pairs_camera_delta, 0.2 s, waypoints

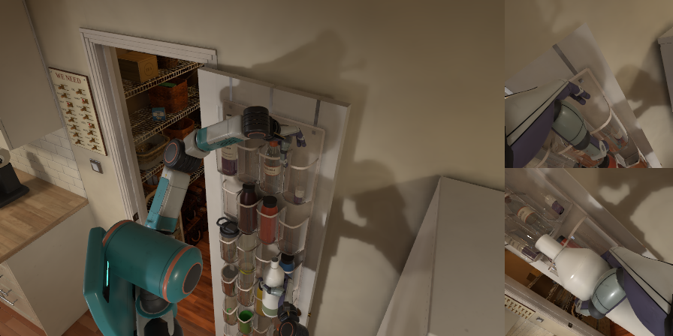R 54 377 1191, -74 -40 54, 67 -40 63, 42, tips 15 15 121, 20 80 123, 3 65 123, -13 71 119, -28 97 101. L 131 -47 1066, 25 72 65, -57 65 -50, 84, tips 15 3 122, 24 -97 121, 6 -94 123, -8 -31 78, -18 -32 70. Camera 2395, 2 -83 -55

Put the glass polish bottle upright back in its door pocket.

R: position x=-10 y=-30 z=-10 rotation rx=-0.2 ry=-0.4 rz=-0.7 grip=-15 thumb thumb_x=+1 thumb_y=+32 thumb_z=-8 index index_x=+0 index_y=-14 index_z=+0 middle middle_x=+2 middle_y=-19 middle_z=-8 ring ring_x=+0 ring_y=-4 ring_z=-1 little little_x=+0 little_y=+0 little_z=+0 | L: position x=-14 y=+1 z=-12 rotation rx=-9.9 ry=+7.1 rz=-2.6 grip=-18 thumb thumb_x=+0 thumb_y=-11 thumb_z=+0 index index_x=+0 index_y=+7 index_z=+2 middle middle_x=+0 middle_y=+11 middle_z=+0 ring ring_x=+0 ring_y=+0 ring_z=-1 little little_x=+0 little_y=+0 little_z=+0
